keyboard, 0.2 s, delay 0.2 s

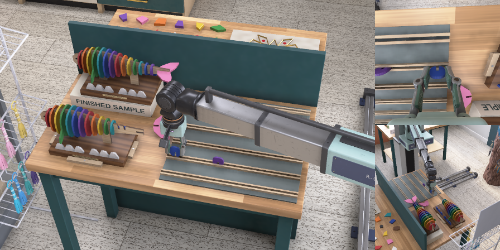R -89 1343 1248, 0 100 0, -97 0 25, 35. Base. Camera 1384, -3 70 71, 100 4 0

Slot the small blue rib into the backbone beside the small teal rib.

> a6 r18 w1 q8 x35
